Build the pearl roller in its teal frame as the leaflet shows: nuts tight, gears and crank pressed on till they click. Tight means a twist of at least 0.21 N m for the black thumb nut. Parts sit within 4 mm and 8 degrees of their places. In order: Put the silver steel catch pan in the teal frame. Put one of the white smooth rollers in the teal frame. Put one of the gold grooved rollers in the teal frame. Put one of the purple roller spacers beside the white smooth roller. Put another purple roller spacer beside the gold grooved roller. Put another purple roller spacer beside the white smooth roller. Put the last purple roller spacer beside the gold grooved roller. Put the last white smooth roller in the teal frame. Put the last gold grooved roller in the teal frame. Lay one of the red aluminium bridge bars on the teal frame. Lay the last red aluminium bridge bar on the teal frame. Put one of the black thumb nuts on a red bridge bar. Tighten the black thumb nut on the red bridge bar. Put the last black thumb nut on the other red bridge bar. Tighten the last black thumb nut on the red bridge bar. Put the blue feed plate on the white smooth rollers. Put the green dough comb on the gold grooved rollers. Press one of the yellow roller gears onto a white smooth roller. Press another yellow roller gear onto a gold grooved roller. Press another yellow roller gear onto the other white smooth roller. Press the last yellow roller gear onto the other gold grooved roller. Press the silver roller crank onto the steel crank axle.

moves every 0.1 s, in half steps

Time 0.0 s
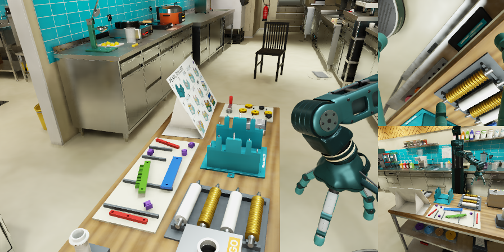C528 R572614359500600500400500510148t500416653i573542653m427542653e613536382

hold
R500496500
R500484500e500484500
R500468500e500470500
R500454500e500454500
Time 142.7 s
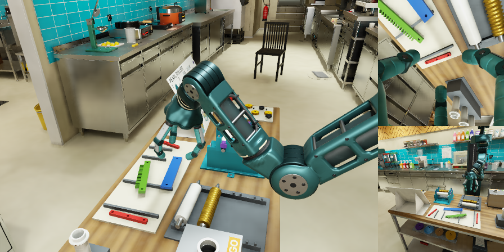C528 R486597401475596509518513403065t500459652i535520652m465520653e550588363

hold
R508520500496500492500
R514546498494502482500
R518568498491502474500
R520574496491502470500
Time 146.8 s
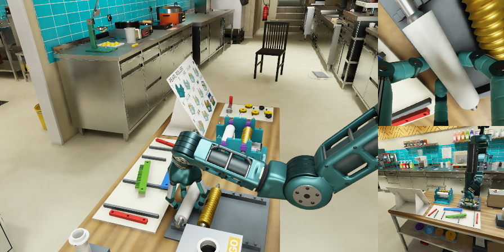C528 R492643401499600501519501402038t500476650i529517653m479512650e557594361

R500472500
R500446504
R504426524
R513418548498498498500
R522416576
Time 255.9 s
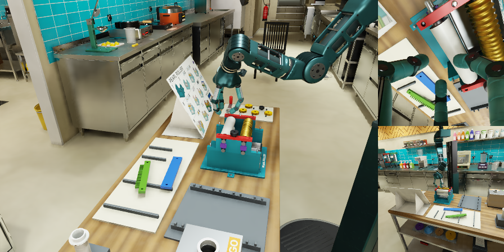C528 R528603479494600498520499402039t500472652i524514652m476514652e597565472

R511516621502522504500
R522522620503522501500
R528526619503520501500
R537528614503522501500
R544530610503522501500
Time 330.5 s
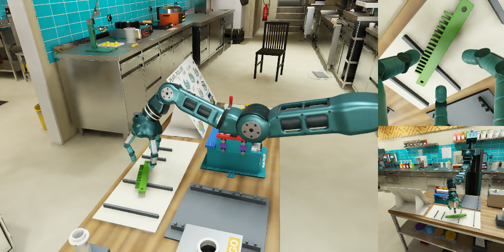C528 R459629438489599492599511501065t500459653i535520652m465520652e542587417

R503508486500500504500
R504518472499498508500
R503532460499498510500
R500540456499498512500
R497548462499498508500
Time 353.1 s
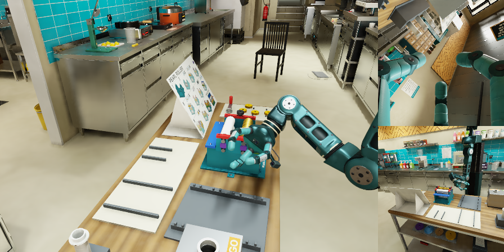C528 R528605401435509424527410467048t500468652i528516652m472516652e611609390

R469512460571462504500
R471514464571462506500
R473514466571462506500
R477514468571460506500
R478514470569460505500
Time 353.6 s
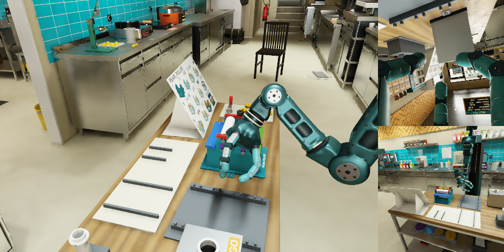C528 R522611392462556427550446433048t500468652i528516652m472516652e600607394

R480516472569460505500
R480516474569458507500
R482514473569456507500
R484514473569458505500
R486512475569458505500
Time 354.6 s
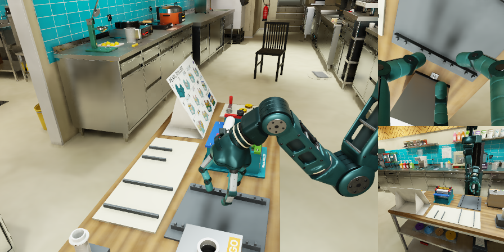C528 R516618383484599498591514461048t500468652i528516652m472516652e592605382

hold
R500502500500500500500
hold
hold
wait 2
B499500498
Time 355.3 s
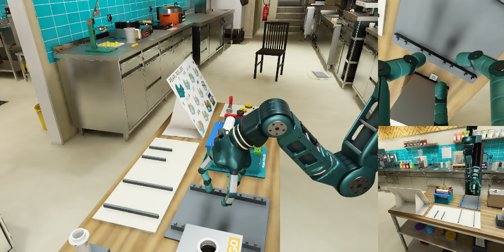C528 R516618383484599499591514462048t500468652i528516652m472516652e592605382

B495500491
B489500480
R502498500 B482500469
B477501458
B472501449
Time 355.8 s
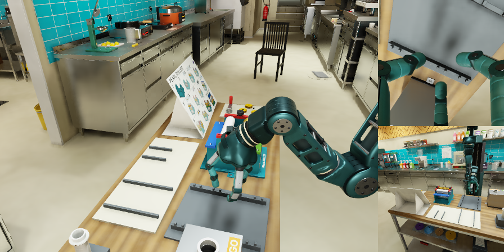C528 R522618388484599500588514455048t500468652i528516652m472516652e598605380

R502498500 B467502441
B463502435
B459503428
R502500499 B456503424
B454503420
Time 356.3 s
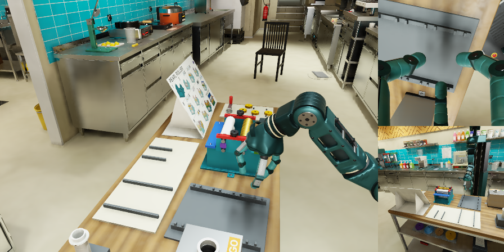C528 R542618399484599504574514435048t500468652i528516652m472516652e614605373

B454504418
B453504416
B453504418
B454504421
B457503423
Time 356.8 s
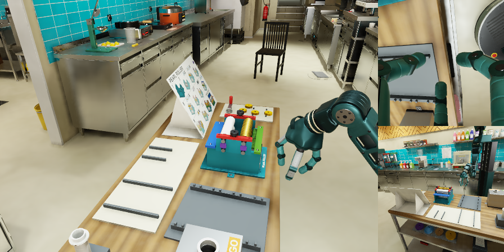C528 R570618405486599508551514415048t500468652i528516652m472516652e631606359

B459503429
B463503435
B466502441
B472502451
R497500500 B477502460
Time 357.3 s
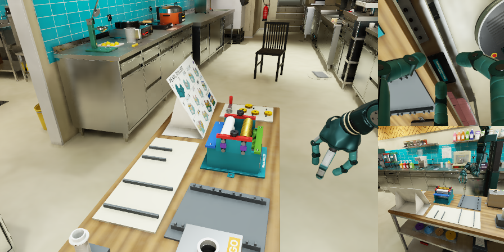C528 R592618403488599511531514406048t500468652i528516652m472516652e641606345

B482501469
B488501480
B494501490
R499502502 B501501496
R499502502 B508501499
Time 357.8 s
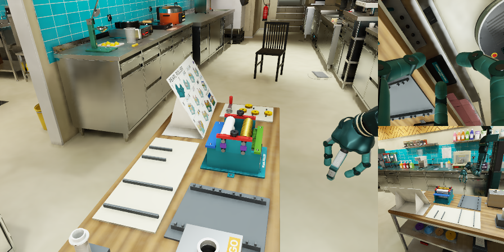C528 R597618402489599512525515404048t500468652i528516652m472516652e642605341

B515501498
B522501497
B529500495
B536500494
B541500495
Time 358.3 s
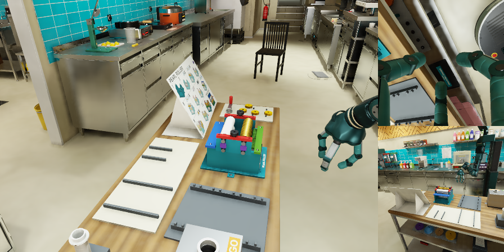C528 R598618412489599512525515404048t500468652i528516652m472516652e643606353

B547500497
B553500497
B559500497
B562500497
B566499497
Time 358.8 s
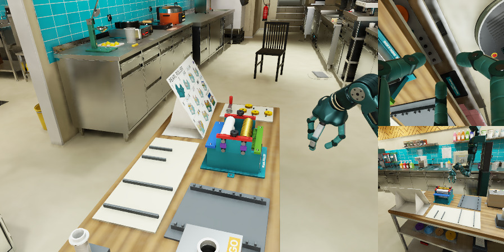C528 R601618442489599512525514404048t500468652i528516652m472516652e646606381

B570499497
B572499498
B574499500
B575499500
B576500501
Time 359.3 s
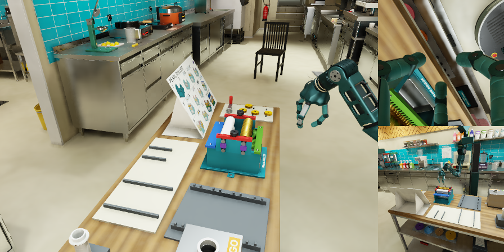C528 R605618480489599512524514404048t500468652i528516652m472516652e650605419

B576500502
B575500501
B573500500
B571500500
B568500500
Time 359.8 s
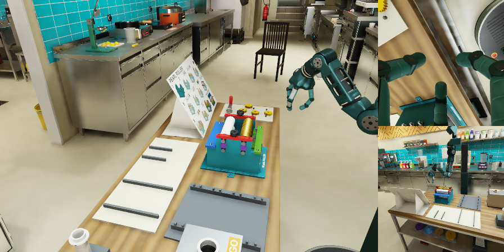C528 R608618519489599512525514404048t500468652i528516652m472516652e653605457

B565500500
B561500501
B556500501
B551500500
R499498497 B545500500
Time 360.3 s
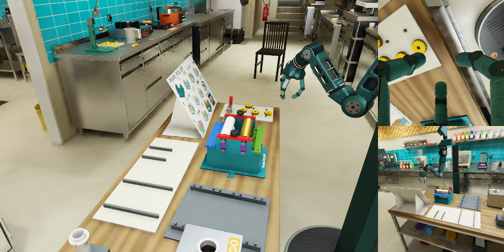C528 R611618550489599512525514404048t500468652i528516652m472516652e656605488

B539500500
B533500500
B526500500
B519500500
B512500501
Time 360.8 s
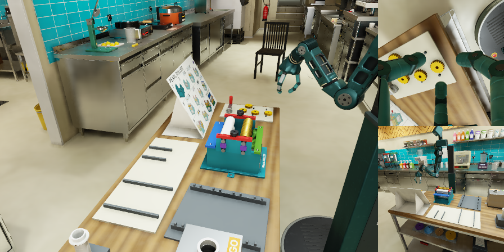C528 R612618566489599512525514404048t500468652i528516652m472516652e657605504

hold
hold
hold
B502500503
B506500514
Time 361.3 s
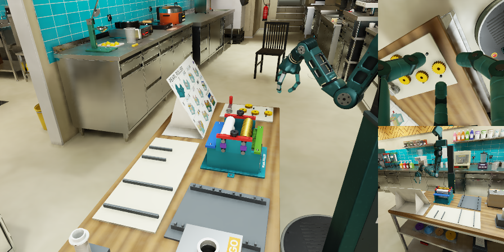C528 R612618566489599512525515404048t500468652i528516652m472516652e658605506

B513500529
R498502503 B519501545
B524501557
B528502566
B531502571
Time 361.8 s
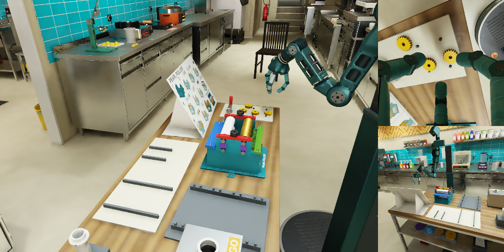C528 R597618565487599510540514410048t500468652i528516652m472516652e652605513

R499500499 B532502573
B531502572
B529502569
B526502560
B521501549
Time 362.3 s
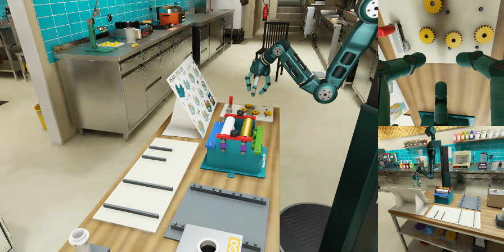C528 R574618559485599507562514423048t500468652i528516652m472516652e640605522

B515501535
R503498501 B508500520
hold
hold
hold
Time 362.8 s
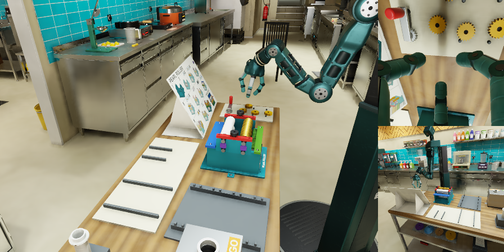C528 R568618556485599506567514427048t500468652i528516652m472516652e637605524

hold
hold
R513514507497500495500
R527530512496500489500
R539542517496500484500
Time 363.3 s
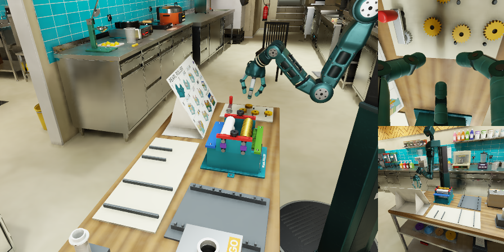C528 R571621557489599504568511427048t500468652i528516652m472516652e638606524

R543548519496500484500
R536548514494500485500
R522542511496500489500
R509524504
R503510501499500498500
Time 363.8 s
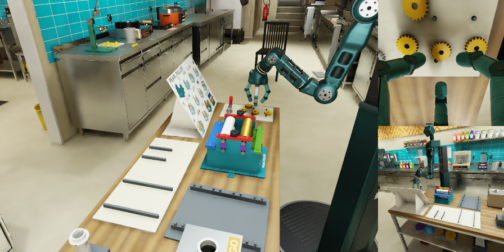C528 R579631560500600500568500427048t500468652i528516652m472516652e643607524

hold
hold
R501518502
R501538502
R501552502500498500500
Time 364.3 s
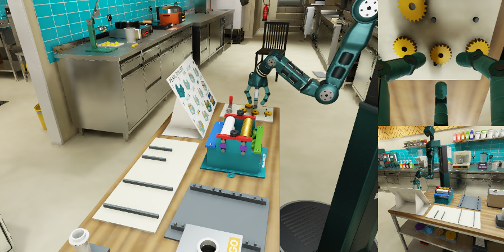C528 R579635561500600500568500427048t500468652i528516652m472516652e645607523

R501550502
R501542502
R500530500
R502516499
hold
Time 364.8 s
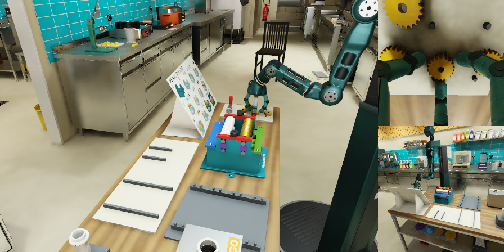C528 R579645561500600500569500428048t500468652i528516652m472516652e648608521

R500500500
hold
Rt500503500i498499500m502499500
Rt500505500i496498500m504498500
hold
Rt500505500i496498500m504498500
Rt500505500i496498500m504498500
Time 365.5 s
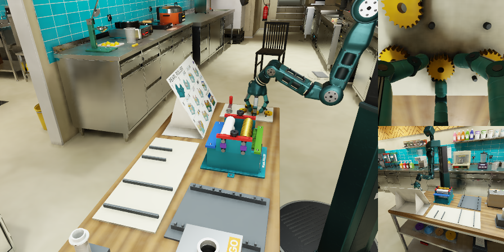C528 R579645561500600500569500428040t500472652i525514652m475514652e648608521

Rt500505500i496498500m504498500
Rt500505500i496498500m504498500
Rt500505500i496498500m504498500
Rt500501500i499499500m501499500
Rt500506497i492495496m509495496
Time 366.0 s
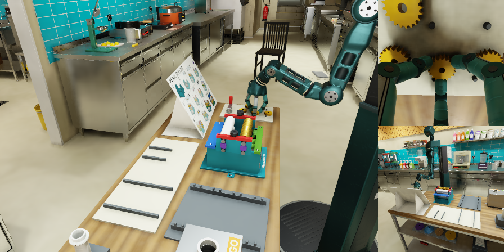C528 R579645561500600500569500428031t500478653i521512653m479512653e648608521

Rt500512494i484491491m516491491
Rt500516492i479488488m521488488
Ri480489489
Ri481489490m519489490
hold
hold
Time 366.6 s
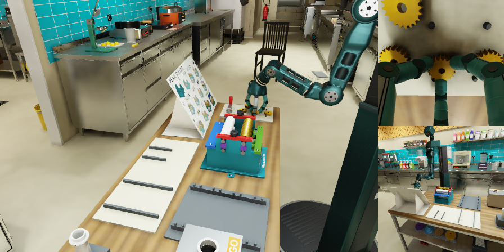C528 R579645561500600500569500428027t500479652i520511652m480511652e648608521

R500476500498500501500
R495454496492502502500
R481440479473504508500
R467440457451504514500
R450450436436504517500
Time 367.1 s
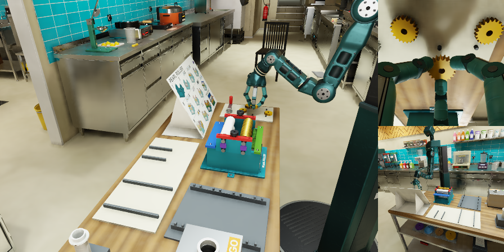C528 R574632554492597476568488427027t500479652i520511652m480511652e642607525

R439464420429504517500
R434474411429504517500
R434480407429504517500
R433482402430504514500
R435484401430504514500
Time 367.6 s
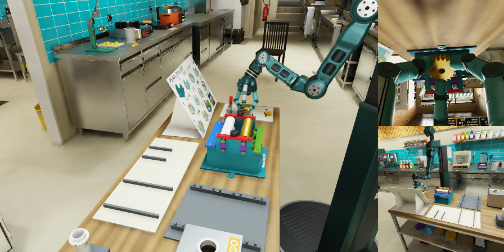C528 R557625529479563425569456443027t500479652i520511652m480511652e635604531

R435482401432504513500
R438484402431506511500
R446486409437506510500
R456488417443506509500
R467492434456506507500
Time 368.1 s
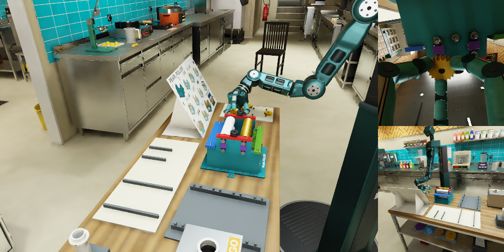C528 R542620505472512405573438471027t500479652i520511652m480511652e632603529

R478496448465504503500
R488500470480504502500
hold
hold
R500500500500500500500
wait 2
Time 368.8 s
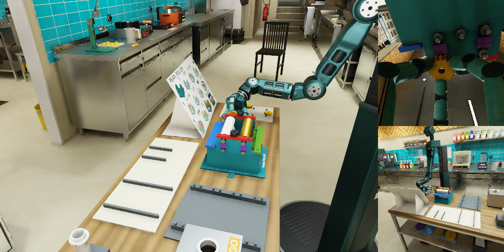C528 R540619500471500404573436477027t500479652i520511652m480511652e631603527

R501500497503500498500
R500500496506500499500
R499500494
R497500490
R499500489
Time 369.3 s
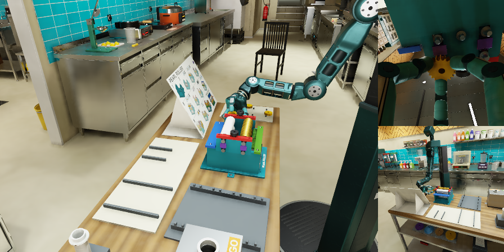C528 R540619498471503404573436476027t500479652i520511652m480511652e631603526

R498500492
R498500492
R497500490
R498500488
R498500488
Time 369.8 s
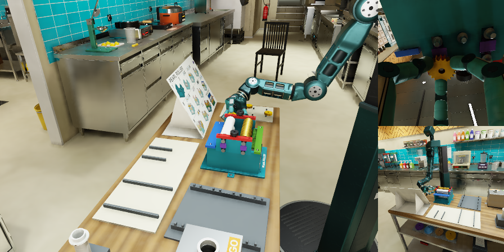C528 R539619496471503404573436476027t500479652i520511652m480511652e631603525

R497500490
R499500494
R499500494
hold
hold
R499500498
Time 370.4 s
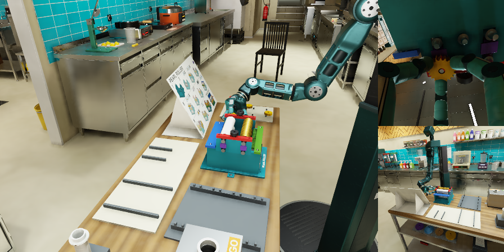C528 R539619495470503405573436475027t500479652i520511652m481511651e631604525

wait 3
Rt500513494i484491492m516491492
Rt500505498i493496497m507496497
Rt500499500i501500500m500500501
Rt500499500m499501500
Rt500498500i501501500m499501500
Ri501501500
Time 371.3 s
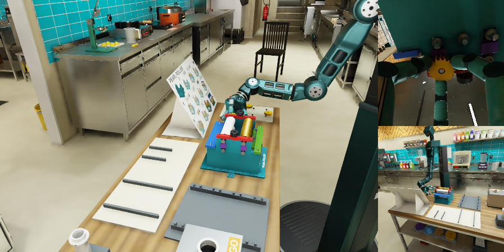C528 R539619495471503404573436476031t500477652i521512652m479512652e631603525

R500500500m499500500
R505500518
R512500542502500499500
R521500566516500496500i499500500
R527500586532500491500t500498500i501500500
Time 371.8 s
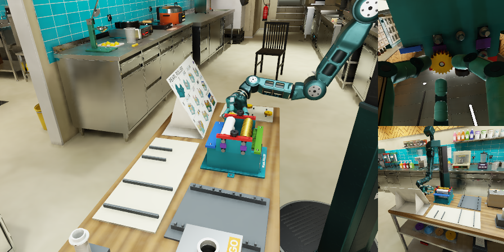C528 R541620502471507405572436473033t500476652i522513652m478513652e632603527

R533502600546500488500m499500500
R538504609551500485500t500498500
R542504612555502483500
R543504613555502483500
R545504612554502481500t500499500
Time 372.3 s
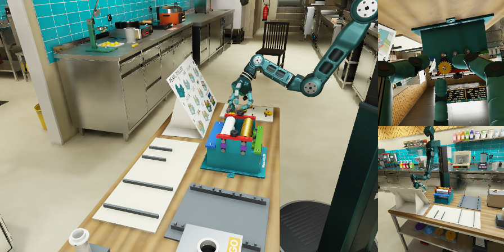C528 R551622530473551419563446445036t500474652i523513652m477513652e632602534

R548502613554502481500
R548502610555504480500
R550502610555504480500
R550504610557504479500
R551508607559504478500
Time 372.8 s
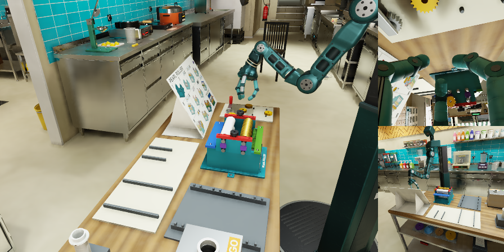C528 R564624560482587454553469421036t500473652i523513652m477513652e630600538

R547512595558504477500
R542518582554502479500
R530526561547502481500
R520532539540502485500
R511524519525500491500
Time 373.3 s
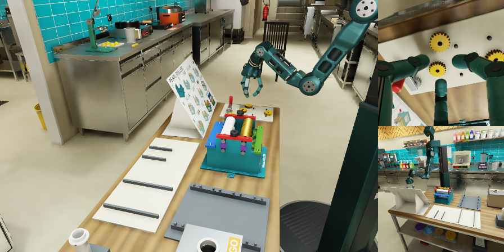C528 R574630580498600495547497412036t500473652i523513652m477513652e632602535

R504510507511498496500
hold
hold
R500522500t500498500i503502500m497502500
R500542500500502500500t500495500i505503500m495503500
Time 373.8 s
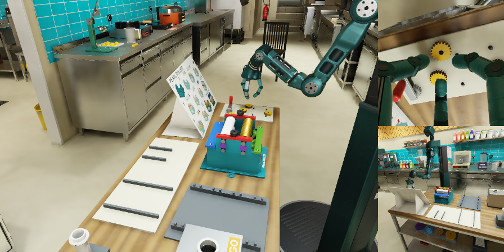C528 R575632581500600500548500412037t500473652i523513652m477513652e633603533

R501556502
R501554502
R501546502
R500532500
R500516500
